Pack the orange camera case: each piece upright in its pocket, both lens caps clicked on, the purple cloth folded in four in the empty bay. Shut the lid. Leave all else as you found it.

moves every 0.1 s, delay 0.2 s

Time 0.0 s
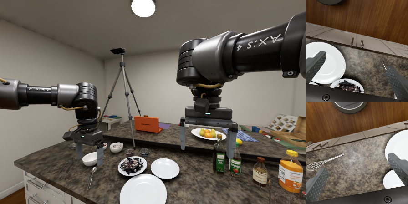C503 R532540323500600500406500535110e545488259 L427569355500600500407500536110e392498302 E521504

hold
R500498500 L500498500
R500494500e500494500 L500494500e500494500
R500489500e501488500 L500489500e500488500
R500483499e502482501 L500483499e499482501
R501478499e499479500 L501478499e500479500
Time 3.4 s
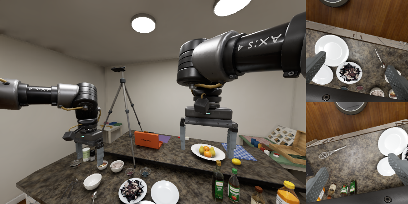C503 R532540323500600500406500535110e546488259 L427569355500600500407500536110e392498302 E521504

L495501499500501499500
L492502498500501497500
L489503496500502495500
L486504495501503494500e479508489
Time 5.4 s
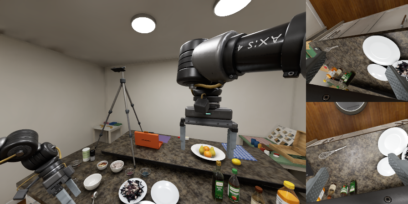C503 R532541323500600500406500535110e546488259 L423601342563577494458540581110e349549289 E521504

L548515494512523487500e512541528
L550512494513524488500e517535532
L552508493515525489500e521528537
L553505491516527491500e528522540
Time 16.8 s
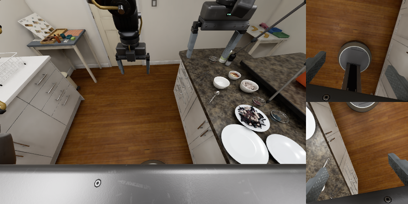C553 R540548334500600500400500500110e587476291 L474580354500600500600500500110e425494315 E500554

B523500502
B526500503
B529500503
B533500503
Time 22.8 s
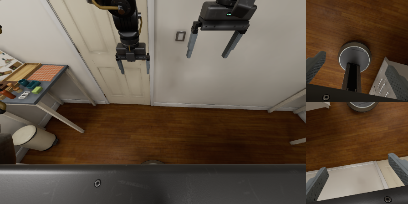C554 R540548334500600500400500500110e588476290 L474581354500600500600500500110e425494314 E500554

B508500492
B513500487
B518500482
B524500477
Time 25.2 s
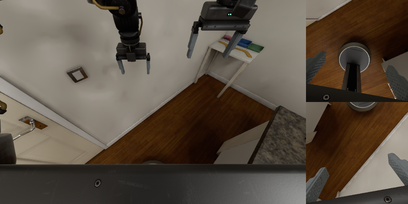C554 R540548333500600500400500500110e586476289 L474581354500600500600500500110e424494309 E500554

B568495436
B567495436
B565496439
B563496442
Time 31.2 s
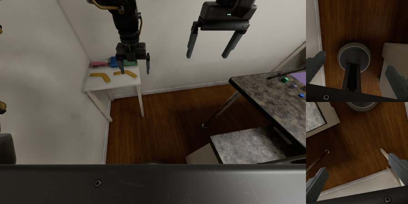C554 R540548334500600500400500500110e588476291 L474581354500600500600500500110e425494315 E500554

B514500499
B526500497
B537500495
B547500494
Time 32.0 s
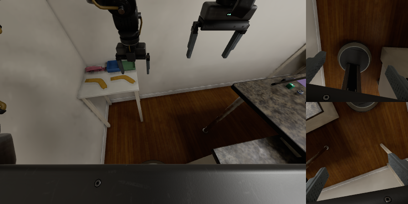C554 R540548333500600500400500500110e588476287 L474581354500600500600500500110e425494311 E500554

B556500496
B549500496
B541500495
B530500496
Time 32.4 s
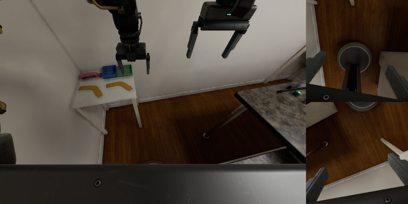C554 R540548333500600500400500500110e587476287 L474581354500600500600500500110e425494312 E500554

B519500498
hold
B502500499
B504500498
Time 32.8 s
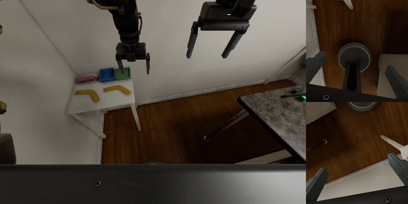C554 R540548333500600499400500500110e587476289 L474581353500600499600500500110e425494313 E500554

B508500495
B511500493
B515500492
B518500490
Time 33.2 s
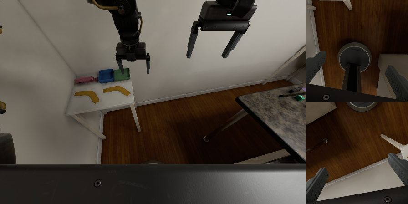C553 R540547334500600501400500500110e588476292 L474580354500600500600500500110e425495316 E500554

B521500488
B523500486
B526499484
B529499482
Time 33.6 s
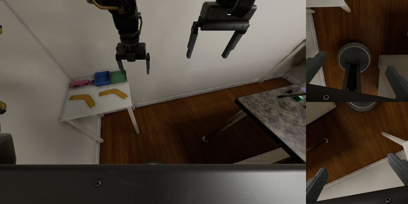C554 R540548333500600500400500500110e587476289 L474581354500600500600500500110e425494313 E500554

B532499482
B535499482
B538499479
B541499478
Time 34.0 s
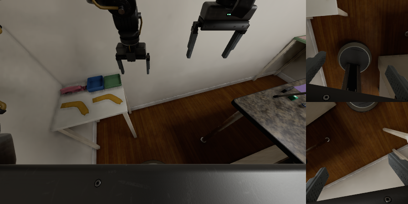C554 R540548334500600500400500500110e587476290 L474580354500600500600500500110e425494313 E500554

L501500500 B543499476
R501500500 B545499474
B548499472
B550499472
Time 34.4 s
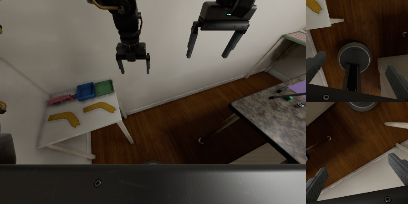C554 R540548334500600500400500500110e587476289 L474581354500600500600500500110e425494312 E500554

B553498470
B554498469
B556498469
B558498468
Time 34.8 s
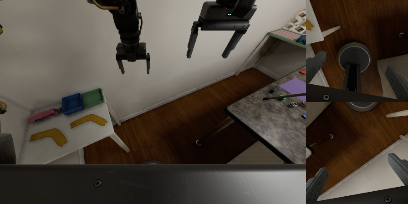C554 R540548333500600500400500500110e587476289 L474581354500600500600500500110e425494311 E500554

B560498466
R501500500 B562498465
B564498464
B565498463
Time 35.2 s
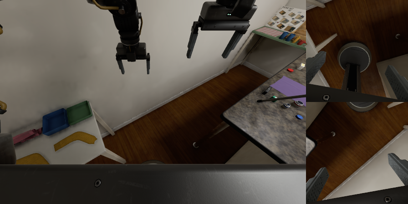C553 R540548334500600500400500500110e587476289 L474581354500600500600500500110e425495311 E500554

B566497462
B568497461
B569497462
B570497462
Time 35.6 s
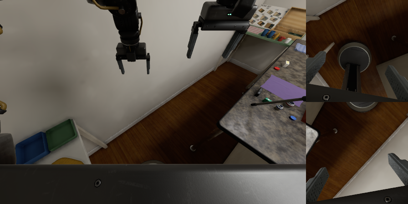C554 R540548333500600500400500500110e587476288 L474581354500600500600500500110e425495310 E500554

B570497460
B570497461
B572497460
B573497459
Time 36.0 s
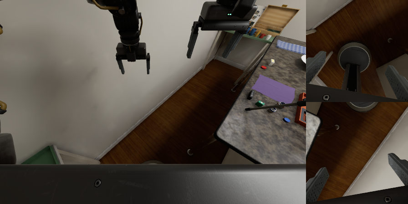C554 R540548333500600500400500500110e587476288 L474581354500600500600500500110e424494310 E500554

B572497459
B573497459
B573497459
B573497459
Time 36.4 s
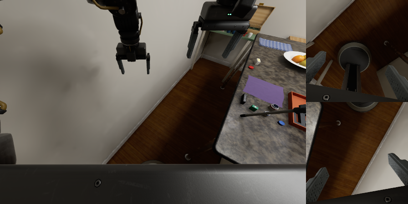C554 R540548333500600500400500500110e587476288 L474581354500600500600500500110e424495310 E500554

B572497459
B573497459
B572497460
B570497461
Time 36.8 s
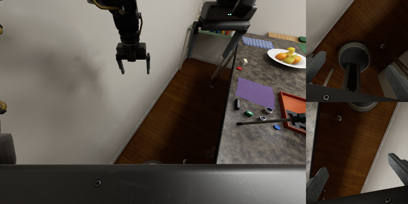C554 R540548333500600500400500500110e587476288 L474581354500600500600500500110e424495310 E500554

B571497460
B570497461
B568497463
B568497463
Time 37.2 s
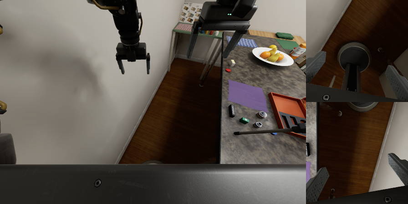C554 R540548333500600500400500500110e587476288 L474581354500600500600500500110e424495310 E500554

B567497464
B565497465
B563498467
B561498469
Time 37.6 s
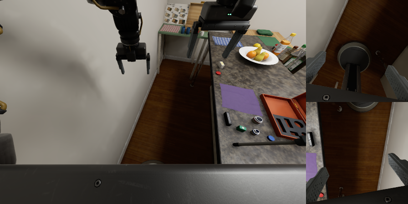C554 R540548333500600500400500500110e587476288 L474581354500600500600500500110e424495310 E500554

B560498468
B559498468
B556498471
B554498472
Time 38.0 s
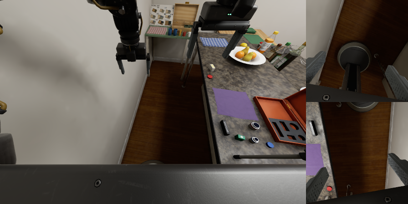C554 R540548333500600500400500500110e587476288 L474581354500600500600500500110e425495311 E500554

B551499474
B550499475
B547499475
B544499476
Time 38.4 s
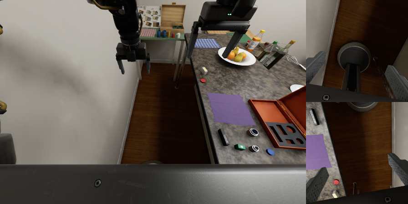C554 R540548333500600500400500500110e587476288 L474581354500600500600500500110e425494311 E500554

B542499478
B540499479
B537500481
B535500483
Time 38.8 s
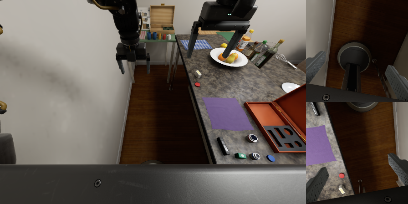C554 R540548333500600500400500500110e587476289 L474581354500600500600500500110e425494312 E500554

L498499499 B531500483
B528500484
R499499498 B526500486
B523500487
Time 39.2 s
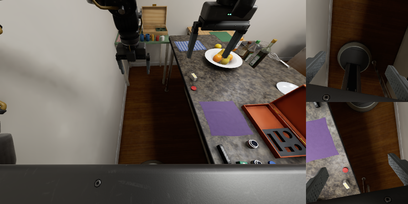C554 R540548333500600500400500500110e587476289 L474581354500600500600500500110e425494312 E500554

B520500488
R500500499 L500500499 B517500489
B513500491
B510500493
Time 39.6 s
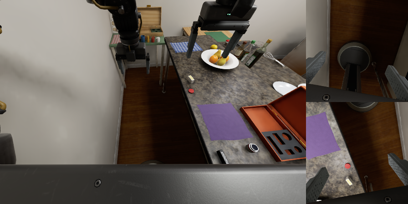C554 R540548333500600500400500500110e587476290 L474581354500600500600500500110e425494313 E500554

B508500494
L500499498
B502500497
B505500498
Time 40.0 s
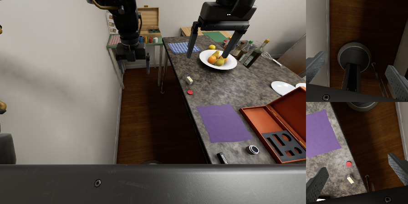C554 R540548333500600500400500500110e588476290 L474581354500600500600500500110e425494314 E500554

B513500499
B521500500
B529500500
B536500501
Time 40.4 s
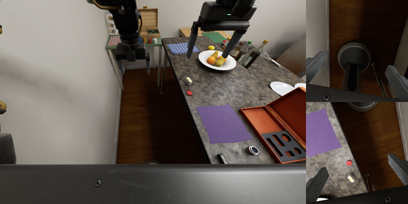C553 R540548334500600501400500500110e588476291 L474580354500600500600500500110e425495316 E500554

B542500501
B549500501
B554500500
B558500499
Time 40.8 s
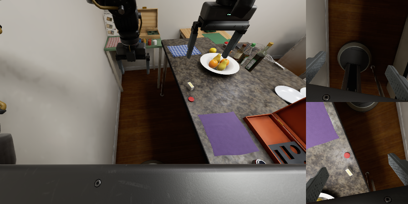C554 R540548334500600500400500500110e588476288 L474581354500600500600500500110e425494312 E500554

B562500499
B565500498
B568500498
B568500498
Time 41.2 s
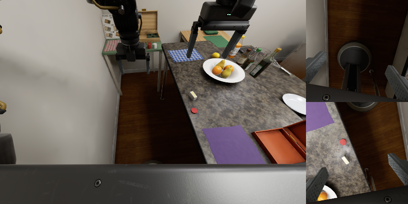C553 R540548334500600500400500500110e588476288 L474580354500600500600500500110e425494312 E500554

B567500498
B566500498
B566500498
B562500499
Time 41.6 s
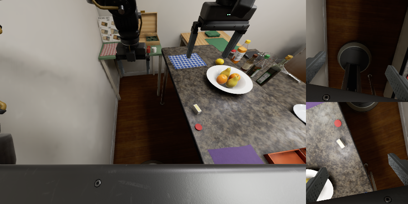C554 R540548333500600500400500500110e588476286 L474581354500600500600500500110e425494311 E500554

B558500499
B552500499
B548500499
B542500499
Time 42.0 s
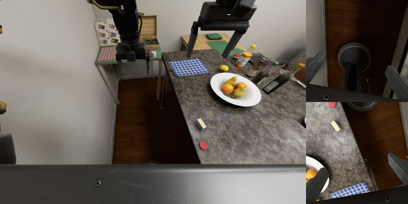C554 R540548333500600500400500500110e588476287 L474581353500600500600500500110e425494311 E500554

B534500499
B527500499
B520500499
B512500499
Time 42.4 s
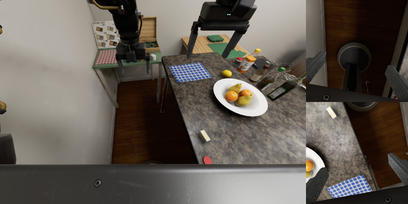C554 R540548333500600500400500500110e588476288 L474581353500600500600500500110e425494313 E500554

hold
B500500495
B499500489
B499500481
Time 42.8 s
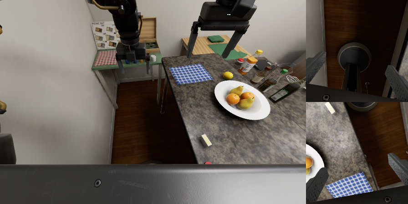C554 R540548333500600500400500500110e588476290 L474581353500600500600500500110e425494314 E500554

B500500474
L502501502 B500500468
R502501501 B500500462
L502500500 B500500456
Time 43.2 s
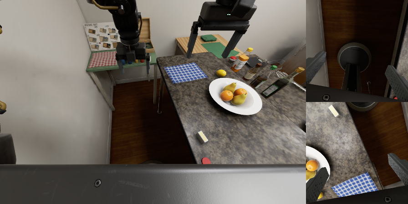C554 R540548334500600500400500500110e587476292 L474580354500600500600500500110e424494314 E500554

R501499498 B500500450
B500500445
R501499499 B500500439
B500500435
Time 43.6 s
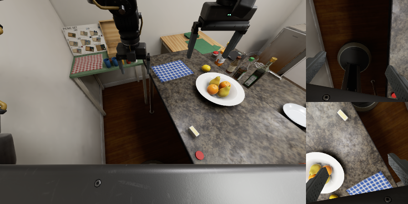C554 R540548333500600500400500500110e587476292 L474581354500600500600500500110e424495313 E500554

R501500500 B500500431
B500500427
L501499499 B500500423
B500500420
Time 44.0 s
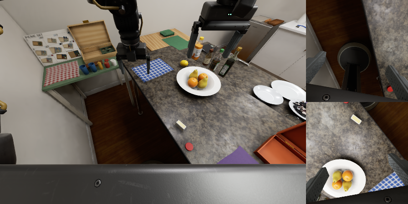C554 R540548333500600500400500500110e586476292 L474581354500600500600500500110e423495313 E500554

B500500419
B500500416
B500500415
B500500415
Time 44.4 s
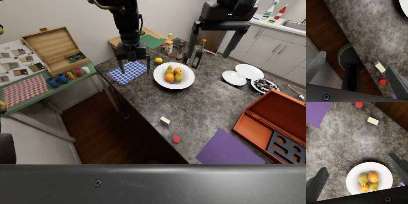C554 R540548333500600500400500500110e586476293 L474581354500600500600500500110e423495313 E500554

R500500499 B500500414
B500500415
B500500415
B500500417
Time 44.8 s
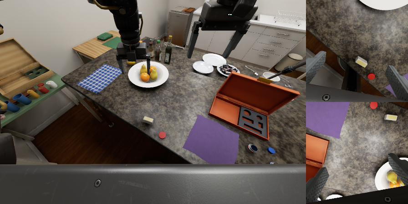C554 R540548333500600500400500500110e586476293 L474581354500600500600500500110e423494312 E500554

B499500420
B499500422
B500500424
B501500430
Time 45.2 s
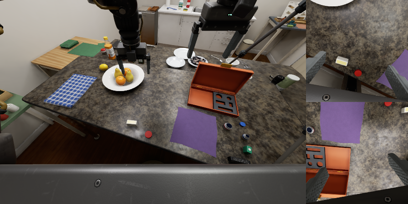C554 R540548333500600500400500500110e586476293 L474581354500600500600500500110e423494313 E500554

B500500434
B500500437
B500500442
R499499499 L499500499 B500500449
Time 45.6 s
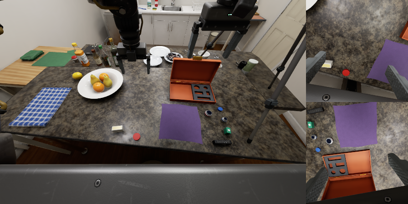C554 R540548333500600500400500500110e586476292 L474581354500600500600500500110e423494313 E500554

B500500454
B500500460
R498500500 B500500466
L498500500 B500500472
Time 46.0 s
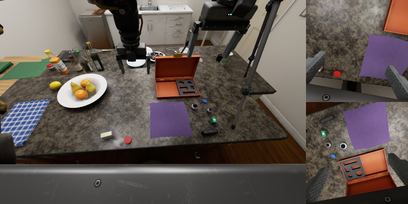C554 R540548333500600500400500500110e587476292 L474581354500600500600500500110e424495314 E500554

B500500479
B500500486
R498500500 B500500494
hold
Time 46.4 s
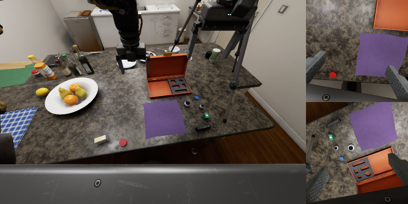C554 R540548333500600500400500500110e587476291 L474581354500600500600500500110e425495315 E500554

L498500500
hold
hold
hold
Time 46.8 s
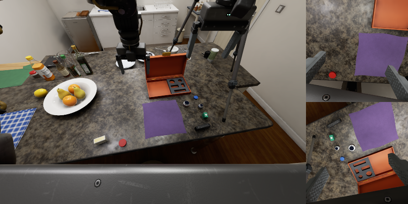C554 R540548334500600500400500500110e588476291 L474581354500600500600500500110e426495315 E500554

R501501500500499500460 L500500500
R502505500499497500460 L496501505
R504512501498493500460 L490502511
R508520503497488500460 L483503520
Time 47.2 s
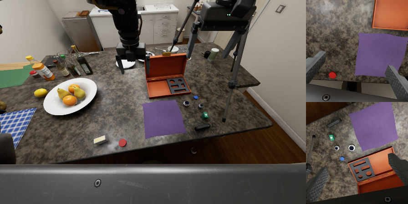C554 R540548334500600500400500499105e587476291 L473581354500600500600500500110e425495315 E500554

R512527505497484500467 L478504528
R514532505496482499500 L476505531
R515533505496481499500 L477505530
R515533504496480499500e502512513 L481504523
